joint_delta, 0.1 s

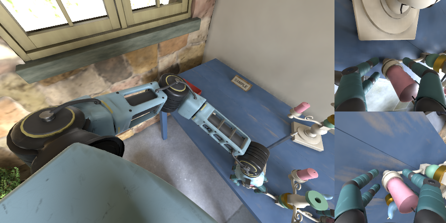R joints 82 77 -112 81 117 -63 -106, 410 -427 835, -5 36 -93, -15 92 36, 47, tips 19 -32 131, 19 32 131, -19 32 131, -19 -31 131. L joints 74 0 -107 87 -111 52 13, 367 -162 834, 6 -36 -93, 15 -92 37, 47, tips 19 32 131, 19 -31 131, -19 -31 131, -19 32 131. Torso joints 731. Base. Camera 111 42 1422, 46 36 -81, 61 -79 0

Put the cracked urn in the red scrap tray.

R504503502503498495503499t500500500i500499500m500499500r500499500 L503500503503502503501499t500500500i500499500m500499500r500500500 B500500500
